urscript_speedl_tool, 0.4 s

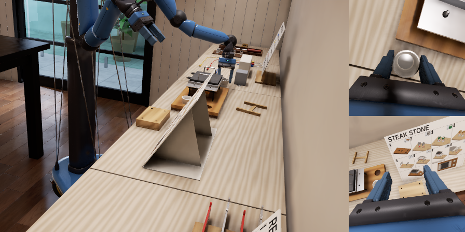R -42 252 1354, 72 64 -28, -36 0 -93, 71. L 335 542 1889, -7 91 -40, -99 0 16, 56. Base. Camera 603, 4 38 92, 100 -10 0

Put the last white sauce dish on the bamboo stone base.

speedl(in_tool([0.000, 0.000, 0.000, 0.00, 0.00, 0.00]), a=5) # right
rq_move(62) # right
speedl(in_tool([0.102, 0.013, -0.160, 0.06, 0.01, -0.12]), a=5) # left
rq_move(131) # left
set_base([0.000, 0.000, 0.000])
